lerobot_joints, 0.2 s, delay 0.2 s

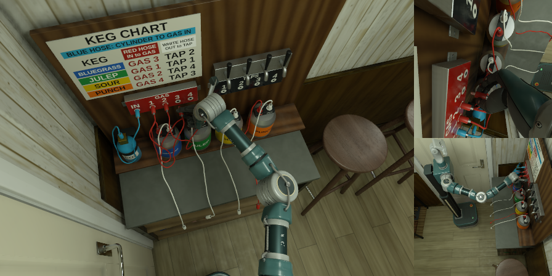R joints 81 34 -62 59 -104 76 -37, 770 -177 1122, 60 67 -44, -9 -49 -87, 9, tips 16 34 124, 24 59 126, 7 58 126, -10 43 56, -22 42 51. Torso joints 759. Base. Camera 227 -66 2057, 39 -16 -91, -37 -93 0
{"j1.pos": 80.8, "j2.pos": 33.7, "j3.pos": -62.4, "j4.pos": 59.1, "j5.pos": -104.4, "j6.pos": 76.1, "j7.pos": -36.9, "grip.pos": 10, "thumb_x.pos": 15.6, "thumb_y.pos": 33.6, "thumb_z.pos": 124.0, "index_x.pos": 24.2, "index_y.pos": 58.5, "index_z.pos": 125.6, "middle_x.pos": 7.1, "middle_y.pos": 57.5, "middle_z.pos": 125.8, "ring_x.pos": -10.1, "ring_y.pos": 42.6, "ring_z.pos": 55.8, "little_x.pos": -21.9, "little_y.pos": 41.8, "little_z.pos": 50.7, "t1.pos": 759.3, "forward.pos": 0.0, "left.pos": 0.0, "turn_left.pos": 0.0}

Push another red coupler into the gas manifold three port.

{"j1.pos": 83.6, "j2.pos": 29.1, "j3.pos": -62.7, "j4.pos": 49.0, "j5.pos": -103.6, "j6.pos": 77.6, "j7.pos": -40.9, "grip.pos": 0, "thumb_x.pos": 18.3, "thumb_y.pos": 51.7, "thumb_z.pos": 118.0, "index_x.pos": 22.0, "index_y.pos": 48.4, "index_z.pos": 122.0, "middle_x.pos": 6.2, "middle_y.pos": 49.2, "middle_z.pos": 122.2, "ring_x.pos": -10.3, "ring_y.pos": 42.8, "ring_z.pos": 55.5, "little_x.pos": -21.3, "little_y.pos": 41.0, "little_z.pos": 51.5, "t1.pos": 759.3, "forward.pos": 0.2, "left.pos": 0.0, "turn_left.pos": 0.0}
